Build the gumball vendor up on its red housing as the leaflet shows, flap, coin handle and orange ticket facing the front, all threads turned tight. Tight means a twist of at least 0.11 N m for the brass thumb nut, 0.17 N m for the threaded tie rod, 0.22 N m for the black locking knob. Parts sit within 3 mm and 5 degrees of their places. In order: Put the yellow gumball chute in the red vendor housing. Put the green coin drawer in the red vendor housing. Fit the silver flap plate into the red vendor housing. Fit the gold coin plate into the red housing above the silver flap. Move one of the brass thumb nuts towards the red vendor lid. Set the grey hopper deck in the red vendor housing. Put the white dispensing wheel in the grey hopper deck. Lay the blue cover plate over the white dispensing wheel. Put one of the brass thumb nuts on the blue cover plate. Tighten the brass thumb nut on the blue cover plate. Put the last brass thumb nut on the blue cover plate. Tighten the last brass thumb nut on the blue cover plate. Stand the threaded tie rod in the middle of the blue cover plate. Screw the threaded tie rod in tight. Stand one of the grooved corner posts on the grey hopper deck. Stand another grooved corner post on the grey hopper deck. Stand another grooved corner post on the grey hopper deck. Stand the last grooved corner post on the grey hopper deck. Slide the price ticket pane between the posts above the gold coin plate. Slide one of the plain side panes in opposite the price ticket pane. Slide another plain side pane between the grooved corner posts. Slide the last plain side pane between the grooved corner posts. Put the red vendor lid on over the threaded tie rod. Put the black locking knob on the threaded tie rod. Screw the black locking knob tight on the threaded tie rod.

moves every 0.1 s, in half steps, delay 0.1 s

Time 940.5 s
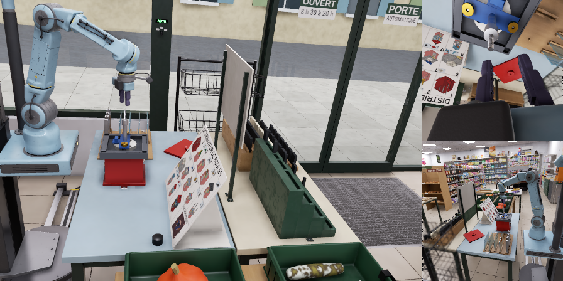C525 R429634596501600499430502571032e352560615

R493546593498468501500
R489548591500468500500
R481548591500466500500
R474548589501466502500
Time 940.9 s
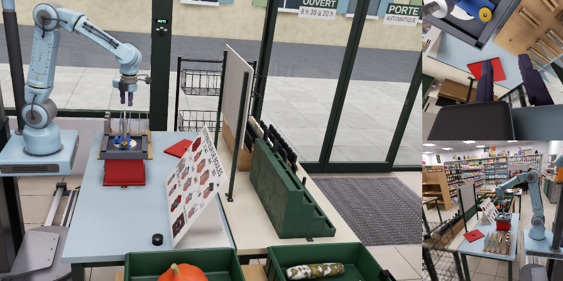C525 R427642613501600498416502554032e352560617

R467548587501466502500
R462546584500466500500
R455544582500466500500
R450544580500466500500
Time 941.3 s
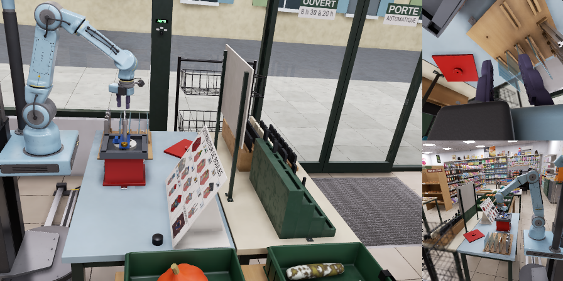C525 R420653632501600498405502531032e351560620

R445544574500466500500
R437542568500466500500
R432542565501466502500
R431544560501466502500
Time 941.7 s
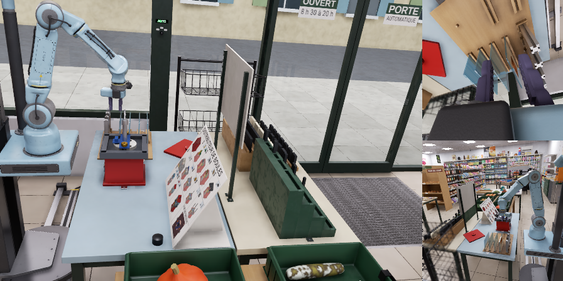C525 R405664650502600499400502502032e348560624

R438546551501470502500
R447548543502476499500
R470540523502486499500
R490532506e528506505
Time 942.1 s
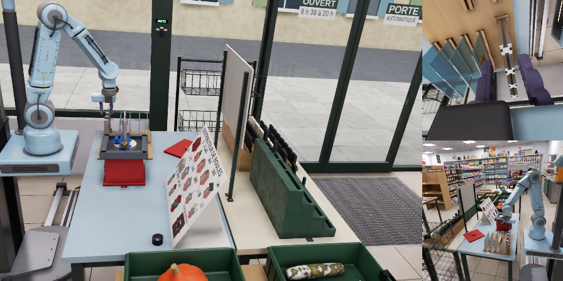C525 R395673659502600500401502484032e351560628

R500518500
hold
hold
hold
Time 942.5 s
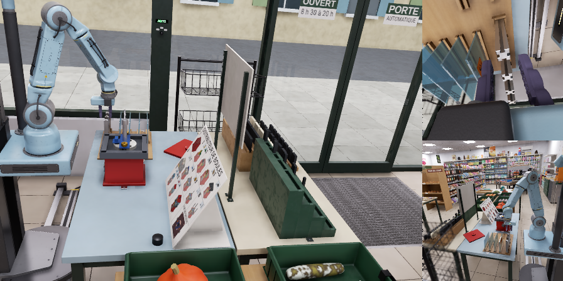C525 R395676659502600500401502484032e353561627

hold
R500500500
R500506500498498501500
R496518498500498503500
R496530498500498503500
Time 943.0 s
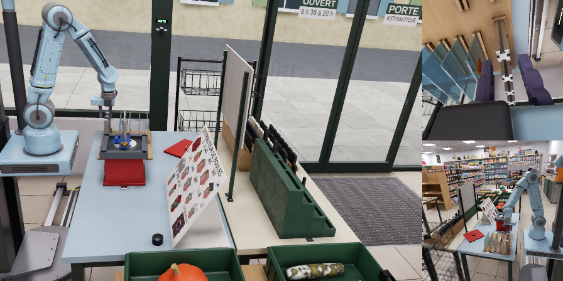C525 R394678659501600500401501483032e355561628

R497536497
R497534500
R496522501
R496510498
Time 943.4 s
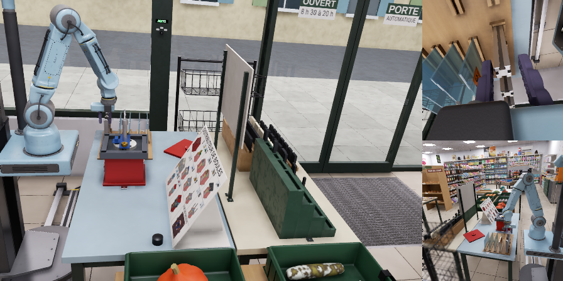C525 R394684659500600499402500482032e361563630

R499504498
hold
hold
R500500500500500500468
hold
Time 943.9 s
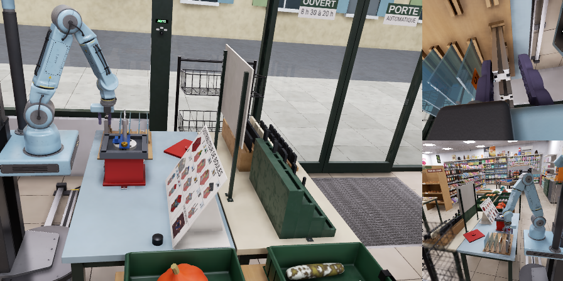C525 R393685658500600499402500482032e362563631

hold
hold
hold
hold
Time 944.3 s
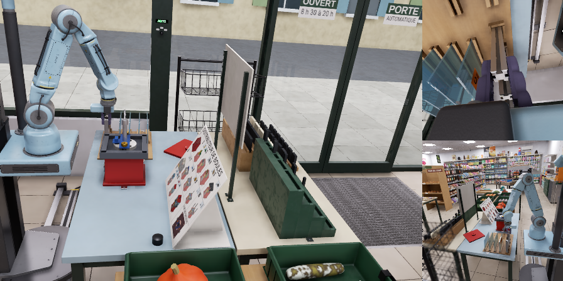C525 R393685658500600499402500482017e362563631

hold
hold
R500482500
R502460499
R506434498
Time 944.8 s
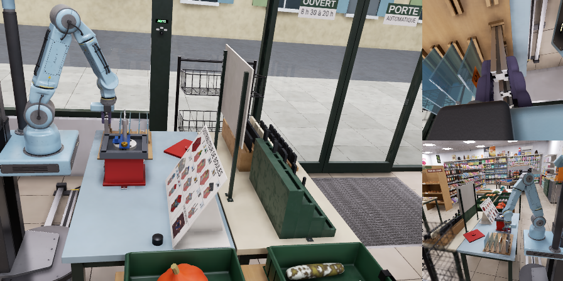C525 R393681658500600499402500483017e358562629

R516418494
R535414485
R558422476501498502500
R576442466
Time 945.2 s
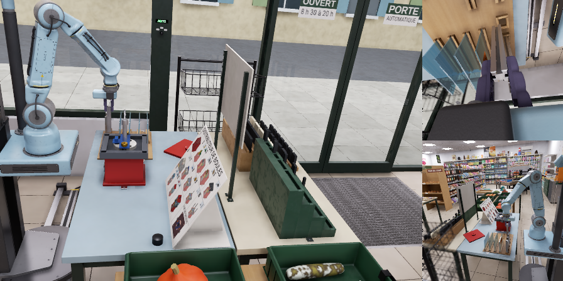C525 R401663655500600500402500482017e347559624

R586458459
R590464451
R586466444502500499500
R578466437
